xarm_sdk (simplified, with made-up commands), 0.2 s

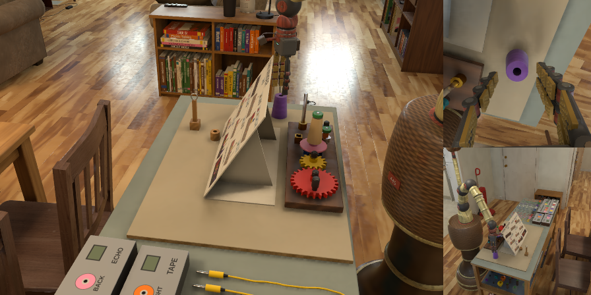R 415 -431 136, 0 0 -100, 0 -100 0, 64. Base. Camera 886 885 751, -16 -83 -53, -98 19 0
arm.set_servo_cartesian([414.7, -431.1, 136.4, 179.9, 0.1, 0.1])
arm.set_gripper_position(411)
base.move(0.0, 0.0, 0.0)

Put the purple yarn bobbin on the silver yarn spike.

arm.set_servo_cartesian([415.1, -431.7, 135.7, 179.9, 0.1, 0.1])
base.move(0.1, -0.1, 0.0)
